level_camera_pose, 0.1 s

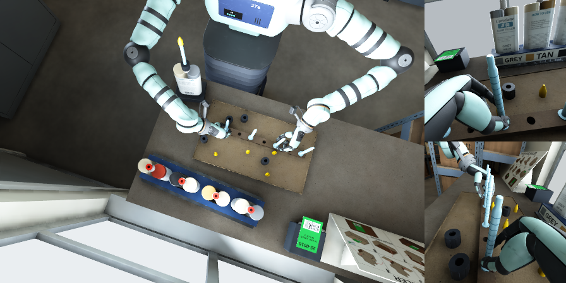R 54 995 268, 40 82 40, 71 0 -71, 10, tips 12 24 105, 12 56 106, 5 37 62. L 268 995 201, -57 82 1, 2 0 100, 11, tips 13 -23 104, 13 -55 106, 5 -37 63. Base. Camera 1061, 0 98 21, 100 0 0
R514749317540582540571500429010t500500500i500500500m500500500 L567749300443582501502500600011t500500500i500500500m500500500 B500500500

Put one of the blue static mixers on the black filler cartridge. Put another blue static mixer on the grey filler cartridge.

R513749317540582540571500429002t500507500i500494500 L567749300443582501502500600004t500495500i500506500
